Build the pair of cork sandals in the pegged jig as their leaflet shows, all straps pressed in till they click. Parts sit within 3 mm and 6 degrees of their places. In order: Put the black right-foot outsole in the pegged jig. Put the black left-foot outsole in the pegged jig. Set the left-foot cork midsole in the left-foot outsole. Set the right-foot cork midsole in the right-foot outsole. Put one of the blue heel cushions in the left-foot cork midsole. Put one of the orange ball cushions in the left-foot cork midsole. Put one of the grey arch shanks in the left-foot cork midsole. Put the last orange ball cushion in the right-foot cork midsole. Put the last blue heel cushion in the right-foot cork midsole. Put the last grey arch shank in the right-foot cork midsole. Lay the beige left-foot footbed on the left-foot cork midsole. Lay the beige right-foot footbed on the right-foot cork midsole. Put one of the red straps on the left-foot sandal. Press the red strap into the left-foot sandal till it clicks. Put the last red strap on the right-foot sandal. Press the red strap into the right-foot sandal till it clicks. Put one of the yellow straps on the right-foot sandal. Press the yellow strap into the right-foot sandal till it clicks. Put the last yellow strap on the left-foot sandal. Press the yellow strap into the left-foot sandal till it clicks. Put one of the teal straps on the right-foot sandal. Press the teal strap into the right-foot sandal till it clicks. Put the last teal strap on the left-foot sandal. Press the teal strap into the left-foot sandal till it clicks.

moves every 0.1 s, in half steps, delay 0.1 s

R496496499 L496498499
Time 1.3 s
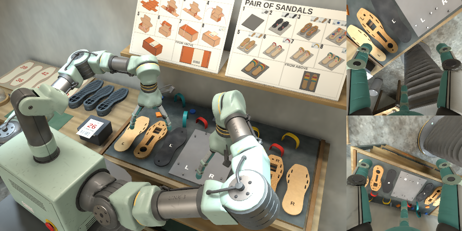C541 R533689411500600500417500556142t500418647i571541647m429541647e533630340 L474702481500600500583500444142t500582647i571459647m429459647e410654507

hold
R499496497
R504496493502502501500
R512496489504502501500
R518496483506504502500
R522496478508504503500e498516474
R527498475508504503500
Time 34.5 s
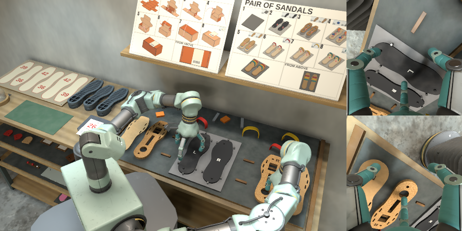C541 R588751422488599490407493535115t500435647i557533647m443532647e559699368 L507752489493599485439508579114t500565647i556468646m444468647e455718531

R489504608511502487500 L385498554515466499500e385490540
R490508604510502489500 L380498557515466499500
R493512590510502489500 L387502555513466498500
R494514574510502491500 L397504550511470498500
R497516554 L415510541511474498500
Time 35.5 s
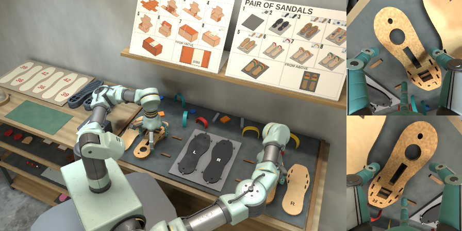C541 R587756453500600499407500537117t500434647i558533647m442533646e553704391 L470755508500600500414500551116t500566647i558467646m443467647e413719541

hold
L499498497
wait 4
R500498494
R501498492
hold
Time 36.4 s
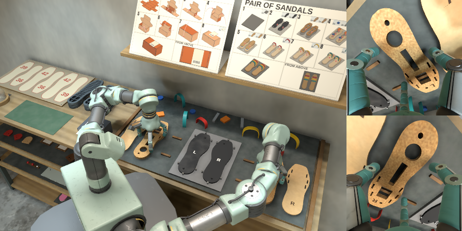C541 R587756453500600500407500537117t500434647i558533647m442533646e553704391 L469756508500600500413500550116t500566647i558467646m443467647e411719541

hold
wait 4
R499506497 L503506497
R496516499 L508516496
R496522499 L508522496
R496520499501498498500 L505522497
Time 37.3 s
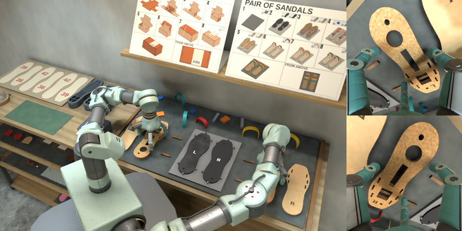C541 R587757452500600500407500537117t500434647i558533647m442533646e553705391 L469757508500600500413500550116t500566647i558467646m443467647e412720541

R499512497
hold
R497498495502500501500
L499498497
R499498497
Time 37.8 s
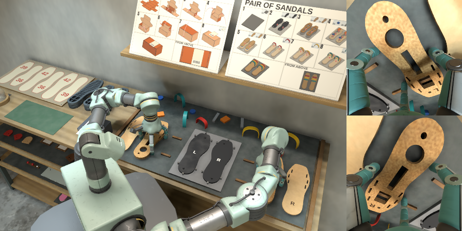C541 R587760452501600500407501536117t500434647i558533647m442533646e554707390 L470760508500600500413500550116t500566647i558467646m443467647e412722541

R499498497
Rt500511500i493496500m508496500 Lt500489500i492504500m507504500
Rt500514500i490494500m511494500 Lt500485500i489506500m511506500
Ri490494500m511494500 Lt500487500i489506500
Rt500495500i490494500m511493500 Lt500505500i490506500m510506500
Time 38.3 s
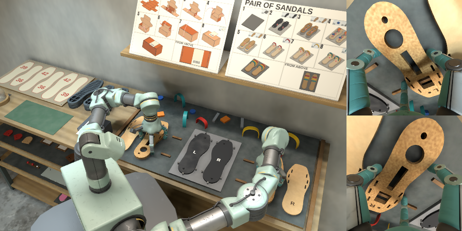C541 R587760452500600500407500536104t500441647i553531647m448531646e554707390 L470760508500600500413500550104t500559647i552469646m448469647e412722541

Ri500498500m500498500 Lt500504500i499503500m501502500
Rt500499500i497496500m503496500 Lt500499500i496504500m504504500
Rt500507500i494496500m506496500 Lt500492500i493505500m507505500
Rt500514500i486492499m513492499 Lt500491501i491506500m508506500
Lt500488500i487508499m512508499
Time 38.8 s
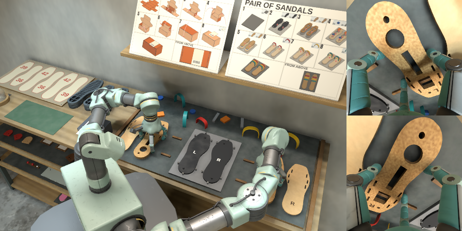C541 R587760452500600500407500536095t500438647i546527647m455526646e554707390 L470760508500600500413500550093t500561647i545473646m456473647e412722541

Rt500514500i488492499m511492499 Lt500485499i489508498m511508498
Rt500514500i492492499m507493499 Lt500484499i490509498m509508498
hold
hold
L504488495
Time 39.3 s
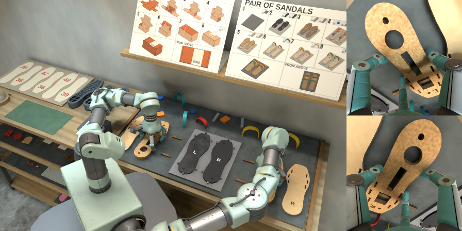C541 R587760452500600500407500537078t500442647i534525646m467523646e554707390 L470760508500600500413500550078t500558647i534474646m467476645e412722541

L510478491502498501500
L527468482
L545466473
L569468464
L588472458
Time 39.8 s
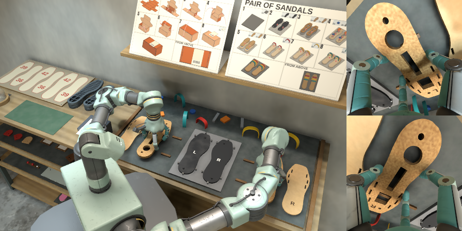C541 R587760452500600500407500536077t500442647i534525646m468524646e554707390 L475756506500600501413499549077t500558647i533475646m468476645e418720541

L607478452
L617484447e632480473
L617490447498500499500e626482464
L610494450
L594500458
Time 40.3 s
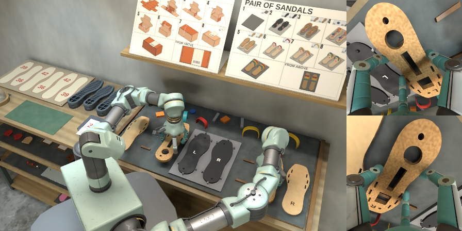C541 R587760452500600500407500536077t500442647i534525646m468524646e554707390 L498753496499600500413499549077t500558647i533475646m468476645e443716536

L577506465
L558508471
L541508478
L523506487
hold
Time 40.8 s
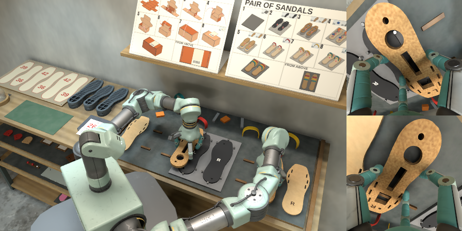C541 R587760452500600500407500537077t500442647i534525646m468524646e554707389 L512754489499600500413499549077t500558647i533475646m468476645e458716530

hold
hold
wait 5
L511498493
L521500488
L533502484
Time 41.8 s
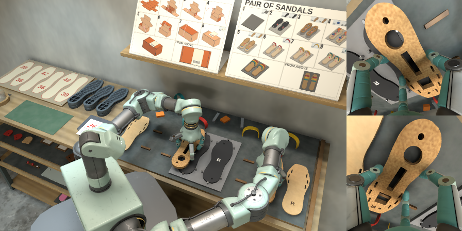C541 R587760452500600500407500537077t500442647i534525646m468524646e554707389 L513755489500600500413500549077t500558647i533475646m468476645e460716529

L534504482
L529504484
L519504487501500498500
L511506493
L504508495
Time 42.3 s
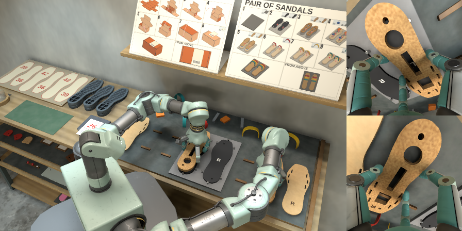C541 R587760452500600500407500536077t500442647i534525646m468524646e554707389 L519756486500600500413500549077t500558647i533475646m468476645e465717526

L499506497
L494504498
L494502500
L495502503
L499500502
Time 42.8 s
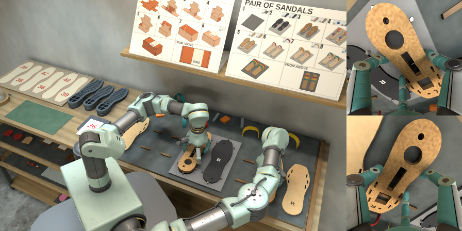C541 R587760452500600500407500536077t500442647i534525646m468524646e554707389 L520758486500600500413500549076t500558646i533475646m468476645e465718525

hold
L501500498
L499502497
hold
hold
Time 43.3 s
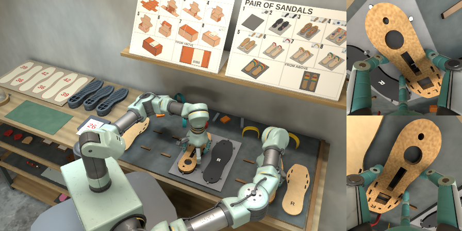C541 R587760452500600500407500536077t500442647i534525646m468524646e554707389 L520758486500600500413500549076t500558646i533475646m468476645e465718525

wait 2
Lt500488500i498505500m501504500
Lt500495500i507500501m492499501
Lt500503500i517494501m482493501
Lt500505500i520492501m479492501
Lt500506500i520493500m479493500
Li512498499m486497499
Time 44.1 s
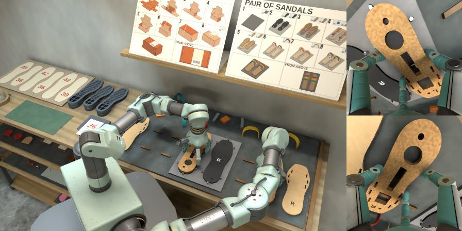C541 R587760452500600500407500536077t500442647i534525646m468524646e554707389 L520758486500600500413500549096t500560647i545470647m455470647e465719526

Lt500501500i504501499m495500499
Lm500501500
Li499502500m502501500
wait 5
L499490497
L499480497
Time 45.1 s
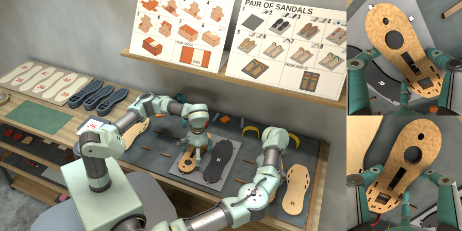C541 R587760452500600500407500537077t500442647i534525646m468524646e554707389 L520758486500600500413500549110t500563647i555468646m445468646e465718526

L499466497
L498458499
L498460499
hold
hold
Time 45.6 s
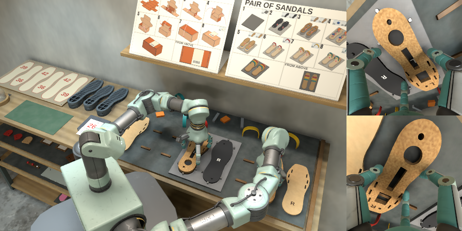C541 R587760452500600500407500536077t500442647i534525646m468524646e554707389 L520752486500600500413500549110t500563647i555469646m445468646e465714525

hold
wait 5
R491490501 L487494508500504500500
R484482505 L475490517500506500500
R465472511 L460484531500510500500
R447470520501502498500 L449482540500512500500
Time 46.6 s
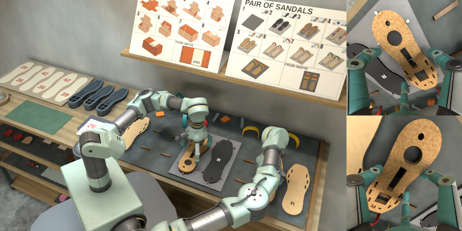C541 R587759453500600500407500537077t500442647i534525646m468524646e554706389 L518751487500600500414500550110t500563647i555469646m445468646e464713526

R426472532 L440482545500514500500
R410476542 L440482547500516500500
R392480550499500502500 L445484543500514500500
R382482555e478504545 L454486535499512502500
R382486557 L470490521
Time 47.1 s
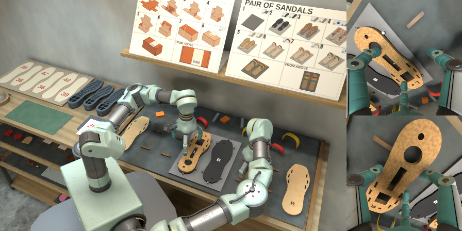C541 R572754460501600500407501537077t500442647i534525646m468524646e553703391 L507748496501600500419501559110t500563647i555469646m445468646e451710533

R391492554
R407498545
R423504535
R441508525
R458508518
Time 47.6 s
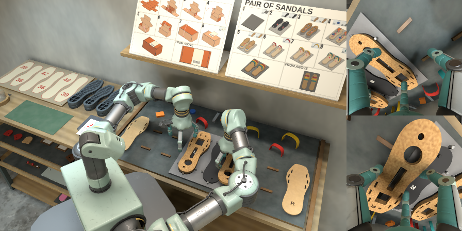C541 R550753471500600500407500537077t500442647i534525646m468524646e548704401 L504747499500600499421500561110t500563647i555469646m445468646e447710534

R473506510502498501500
hold
hold
R499496496500500500500
hold
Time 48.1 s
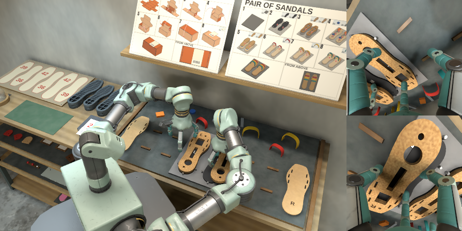C541 R545755474500600501407500537077t500442647i534525646m468524646e547706404 L504747499500600499421500561110t500563647i555469646m445468646e447710534

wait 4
R488498504
R476500509
R463502515500502500500
R459502514
R466502512501502498500
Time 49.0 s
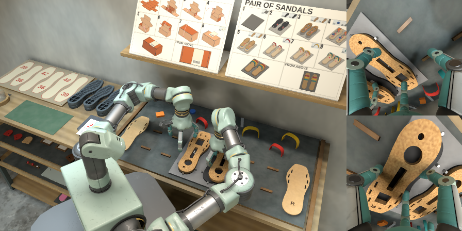C541 R542755475500600500407500537077t500442647i534525646m468524646e546706405 L504747499500600499421500561110t500563647i555469646m445468646e447710534

R475504506503502499500
R487506502
R494508498
R499506496500500500500
hold
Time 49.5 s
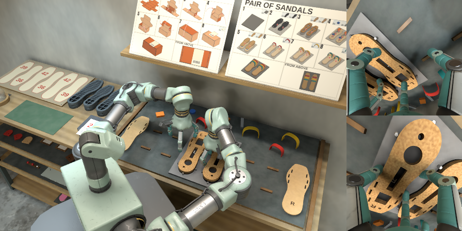C541 R537757477501600501408500538077t500442647i534525646m468524646e545707407 L504747499500600499421500561110t500563647i555469646m445468646e447710534

R501500496
hold
R503500499
R500500500
R498500499
R497500497
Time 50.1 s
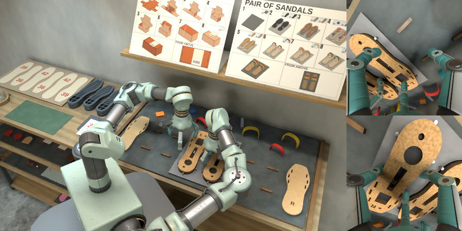C541 R537758477500600501407500538077t500442647i534525646m468524646e545708407 L504747499500600499421500561110t500563647i555469646m445468646e447710534

hold
R499500496
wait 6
Rt500511500i499495500m501496500
Rt500505500i507500501m492501501
Rt500497500i517506501m482507501
Rt500495500i520508501m479508501
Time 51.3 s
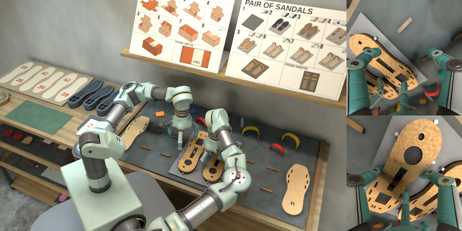C541 R537758477501600501408500538078t500442647i534525646m467524646e545708407 L504747499500600499421500561110t500563647i555469646m445468646e447710534

Rt500494500i519506499m479507499
Rt500496500i510503499m486504499
Rt500499500i504500499m495501499
Ri500499500m500499500
Rm503499500
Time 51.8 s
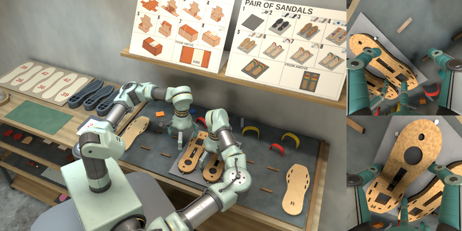C541 R537758477501600501408500538112t500437647i555532647m443533646e545708407 L504747499500600499421500561110t500563647i555469646m445468646e447710534

Rm502499500
hold
Ri500499500
Ri500498500
hold
R499490497
R499480497
R499466497i500499500
R499458497i500501500
R501462498
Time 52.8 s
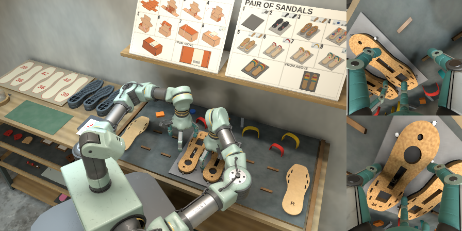C541 R537756477501600501407500538110t500437647i555531647m445532646e545707407 L504747499500600499421500561110t500563647i555469646m445468646e447710534

R501474496
R499488496
hold
hold
hold
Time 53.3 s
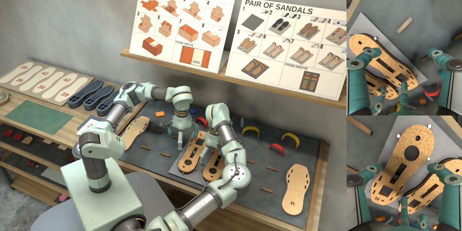C541 R537751477501600501408500538110t500437647i555531647m445532646e544703407 L504747499500600499421500561110t500563647i555469646m445468646e447710534

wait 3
L489500515501502496500t500493500i492504500m508505500
L476500534503504492500t500489500i489506500m511507500
L461502561504508489500i489506500m511506500
L450502578503510486500t500493500i489506500m511506500
L440504598504512482500t500496500i489506500m511506500
L432506614504512480500t500496500i490506500m511506500
